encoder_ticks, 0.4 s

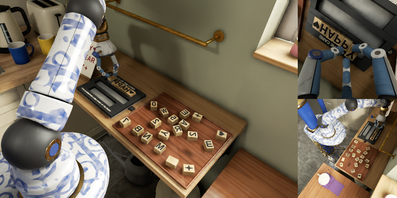R joints -25 52 29 69 -36 81 -31, 496 298 68, 0 -33 -94, 0 94 -33, 26, tips 0 -18 145, 20 9 146, -21 9 146. Torso joints 583. Base. Camera 20 -359 605, 57 51 -65, 69 -72 4
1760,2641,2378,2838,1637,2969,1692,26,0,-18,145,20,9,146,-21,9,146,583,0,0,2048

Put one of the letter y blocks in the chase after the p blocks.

1761,2651,2380,2837,1631,2962,1698,11,0,-18,144,14,8,143,-14,8,143,583,0,0,2048
